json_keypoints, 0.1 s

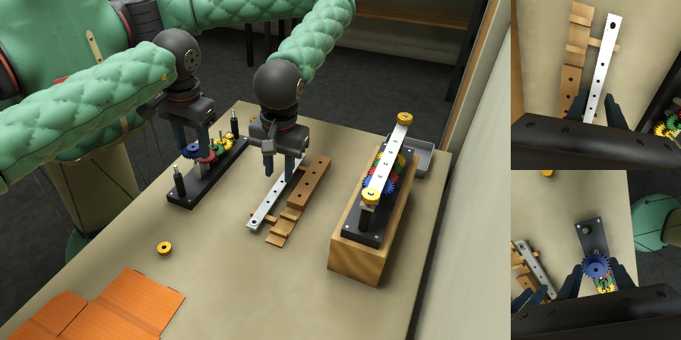R 541 32 106, 0 0 -100, -97 -24 0, 50. L 696 131 60, 0 0 -100, -96 -29 0, 33. Camera 1105 -322 606, -55 52 -66, 71 70 -5
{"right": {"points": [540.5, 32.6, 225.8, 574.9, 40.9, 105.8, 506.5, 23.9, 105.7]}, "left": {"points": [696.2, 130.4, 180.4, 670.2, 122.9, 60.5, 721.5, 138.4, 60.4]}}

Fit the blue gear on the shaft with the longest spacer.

{"right": {"points": [540.3, 33.2, 224.3, 570.0, 40.3, 104.4, 511.2, 25.6, 104.3]}, "left": {"points": [696.1, 130.6, 178.3, 670.4, 123.4, 58.3, 721.7, 138.7, 58.3]}}
